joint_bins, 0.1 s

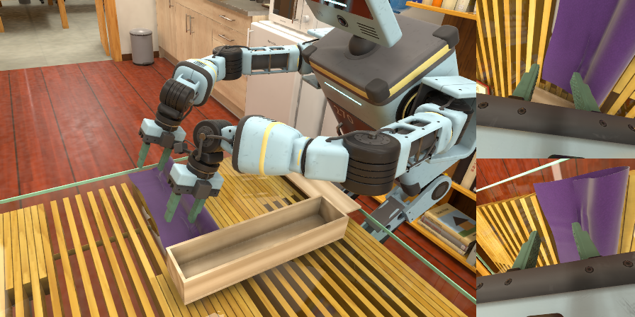R joints 123 15 -89 65 -109 73 -44, 718 -83 62, 40 4 -92, -91 -10 -40, 50. L joints 128 25 -98 77 73 -73 -28, 694 152 61, 39 5 -92, -91 -9 -40, 50. Torso joints 273. Base. Camera 834 773 617, -34 -78 -53, -93 37 5

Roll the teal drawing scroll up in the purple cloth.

130 135 126 146 122 127 140 127 132 133 125 143 122 128 140 127 129 128 128 128
